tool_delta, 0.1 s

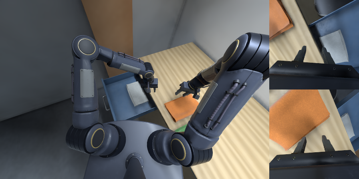R 330 656 335, -23 97 4, -96 -23 14, 49. L 117 657 367, 22 98 -3, -97 22 14, 49. Base. Head 6 60. Camera 1555, 0 87 50, 100 0 0

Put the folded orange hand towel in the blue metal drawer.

R501468497500503487500 L526465511500497487500 B500500500 E501500
